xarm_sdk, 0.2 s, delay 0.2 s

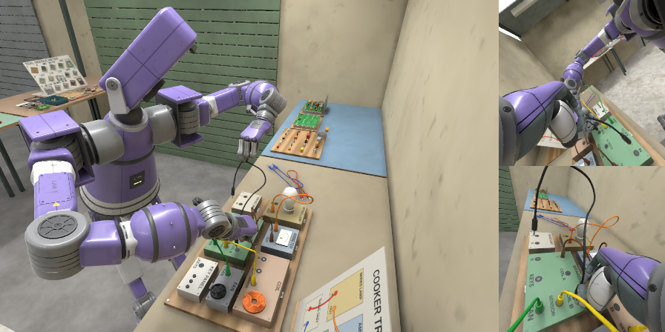R 411 114 78, -29 10 -95, 26 96 2, 0, tips 17 36 107, 19 52 109, 7 45 64, -10 42 56. L 323 234 258, 9 -31 -95, -27 91 -32, 0, tips 17 -40 107, 19 -52 108, 7 -45 64, -10 -43 57. Base. Camera 868 -306 694, -60 62 -50, 71 70 1
right.set_servo_cartesian([410.8, 114.4, 77.9, 178.7, -17.8, 165.2])
right.set_gripper_position(0)
right.move_thumb(17.3, 35.6, 106.6)
right.move_index(19.0, 52.0, 108.5)
right.move_middle(6.6, 44.9, 63.6)
right.move_ring(-10.0, 42.0, 56.4)
left.set_servo_cartesian([322.7, 234.3, 258.1, -161.4, 0.1, -163.3])
left.set_gripper_position(0)
left.move_thumb(17.2, -39.6, 107.2)
left.move_index(19.0, -52.0, 108.4)
left.move_middle(6.9, -44.6, 63.5)
left.move_ring(-10.0, -43.4, 56.5)
base.move(0.0, 0.0, 0.0)

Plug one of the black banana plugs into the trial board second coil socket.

right.set_servo_cartesian([412.4, 114.4, 73.9, 178.1, -17.0, 165.4])
right.move_thumb(18.1, 41.0, 103.8)
right.move_index(20.6, 45.6, 104.4)
right.move_middle(6.6, 45.0, 63.7)
right.move_ring(-9.9, 41.2, 56.9)
left.set_servo_cartesian([322.7, 234.3, 258.1, -161.5, 0.1, -163.3])
left.set_gripper_position(2)
left.move_thumb(18.2, -46.1, 103.9)
left.move_index(20.0, -46.3, 104.7)
left.move_middle(6.9, -44.6, 63.7)
left.move_ring(-10.0, -43.3, 56.6)
base.move(-0.2, 0.1, 0.0)
